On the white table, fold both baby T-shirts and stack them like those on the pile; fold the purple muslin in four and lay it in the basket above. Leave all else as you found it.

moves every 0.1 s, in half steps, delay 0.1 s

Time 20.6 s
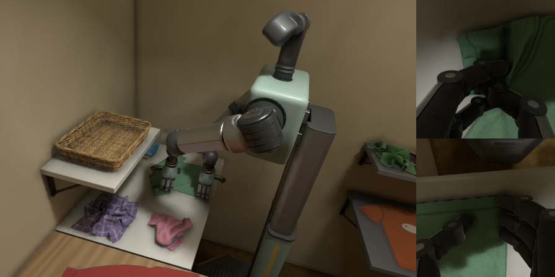C531 R529749521499600497477497403027t500476645i523522647m500522647r477522646e563657587 L480750523488599490485508598000t500499640i523514639m500491650r477512639e494640468

Rm500501500 L501504495t500480488
hold
Lr500501500
hold
Ri500500499
Ri500500499
Ri500499500
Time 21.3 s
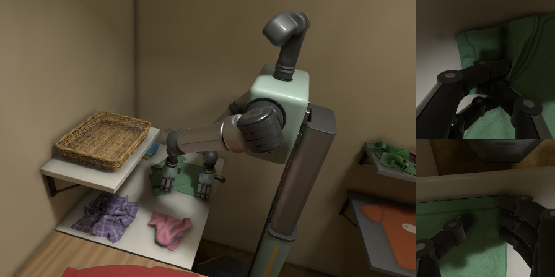C531 R529749521499600498477498403028t500477645i523522646m500522647r477522646e563657587 L480750523488599490485508598000t500498642i523514639m500489650r477513640e494640468

Ri500500501
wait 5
Rt500498500
hold
hold
L503490494502500503500
L504480491504500507500
L505476493504500507500
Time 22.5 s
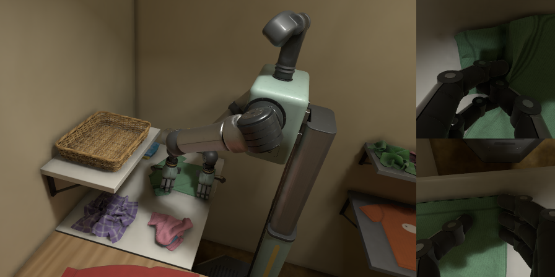C531 R529749521499600497477497403028t500476645i523522647m500522647r477522646e563657587 L480750523487599490485508598000t500497642i523514639m500488651r477514640e493640467

Rr500500501 L505474493504500507500
Rt500499501i500501500 L506472494504500507500
L506472494502500508500
L504482495
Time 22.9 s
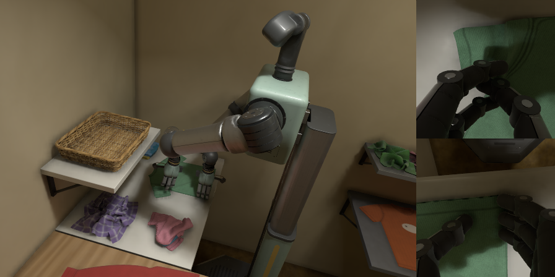C531 R529749521499600497477497403028t500476645i523521647m500522647r477522647e563657587 L481744522482598493484504599000t500497642i523514639m500488651r477514639e488638462

Rt500499501 L501494497501500502500
Lt500508503i500482508m500508496r500482507
Lt500509503m500507496
Lt500509502i500485506
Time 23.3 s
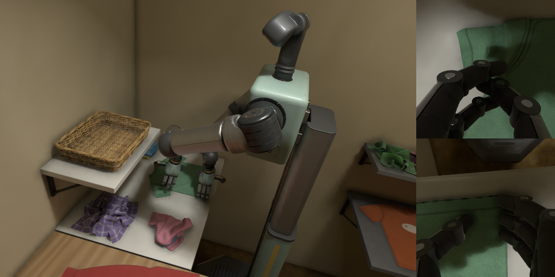C531 R529749521499600497477497403028t500476645i523522646m500522647r477522647e563657587 L481742522480598494484503599000t500498642i523511641m500488651r477511641e487638461

Rr500500499 Lm500505497
Lr500498501
L502500499
Lt500489495i500505498m500509497r500505498
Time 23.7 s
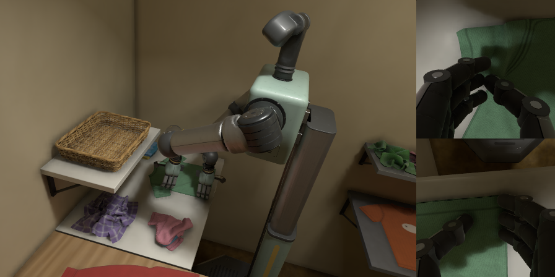C531 R529749521499600498477497403028t500476645i523522646m500522647r477522646e563657587 L481742522480598494484503599000t500507645i523496647m500492648r477496646e487638461

Lt500477487i500512494m500515493r500512494
Lt500475484i500513493m500517491r500513493
Lt500488493i500504498m500512495r500504498
Lt500498498i500495502m500510496r500496502
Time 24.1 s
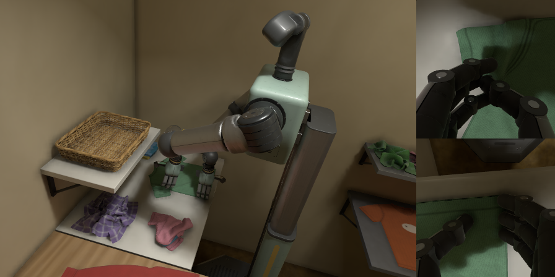C531 R529749521499600498477498403028t500476645i523522646m500522647r477522646e563657587 L481742522480598494484503599000t500500642i523506642m500490648r477505642e488638461

Lt500503500i500492504m500508497r500492504
Ri500501501 Lt500505501i500492504m500506498r500492504
hold
Rt500503500i500497500m500497500r500498500
